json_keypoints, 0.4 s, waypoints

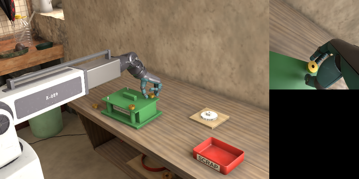R 804 -28 104, 0 1 -100, 90 -44 0, 36, tips 15 22 122, 24 73 123, 6 73 123, -9 31 78, -18 32 70. Base. Camera -258 -791 743, 70 57 -42, 60 -79 -7
{"arm": {"points": [804.4, -29.4, 223.9, 779.2, -15.9, 104.0, 829.6, -40.7, 103.8], "thumb": [15.1, 21.6, 121.6], "index": [23.9, 72.8, 122.9], "middle": [6.0, 72.7, 122.5], "ring": [-8.6, 31.4, 78.3], "little": [-17.9, 32.1, 69.8]}, "base": [0.0, 0.0, 0.000]}

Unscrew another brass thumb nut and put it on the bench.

{"arm": {"points": [805.1, -28.2, 224.5, 799.0, -0.6, 104.5, 813.2, -55.4, 104.5], "thumb": [15.0, 21.6, 121.6], "index": [23.9, 72.8, 123.0], "middle": [6.0, 72.9, 122.6], "ring": [-8.6, 31.3, 77.1], "little": [-17.8, 32.3, 70.5]}}
